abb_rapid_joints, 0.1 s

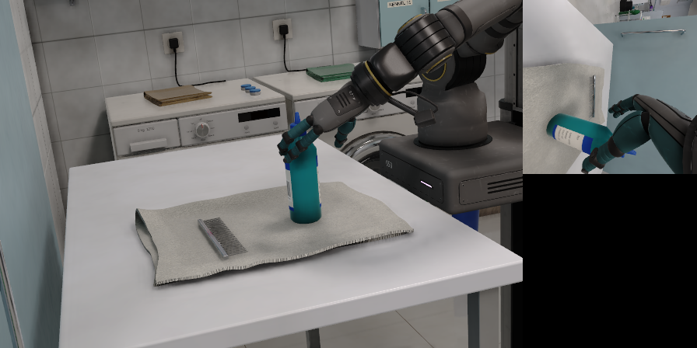R joints -111 55 -79 100 -1 46 19, 426 250 129, 19 -68 -71, 97 26 1, 80, tips 13 -7 104, 18 85 105, 4 85 106. Torso joints 538. Camera 722 1164 374, -22 -94 -28, -96 25 -10
MoveAbsJ [-111.1,55.1,-78.6,100.4,-0.5,46.2,19.1], vmax, fine, tool0;
g_MoveTo 79.7;
Set_thumb [13.1,-7.0,104.4];
Set_index [18.0,85.2,105.5];
Set_middle [3.9,85.5,105.6];
Set_torso [538.4];

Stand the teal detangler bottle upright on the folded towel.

MoveAbsJ [-110.4,53.5,-79.4,89.8,-1.4,56.5,17.5], vmax, fine, tool0;
g_MoveTo 80.1;
Set_thumb [13.2,-7.4,104.6];
Set_index [17.9,85.0,105.4];
Set_middle [4.0,85.7,105.5];
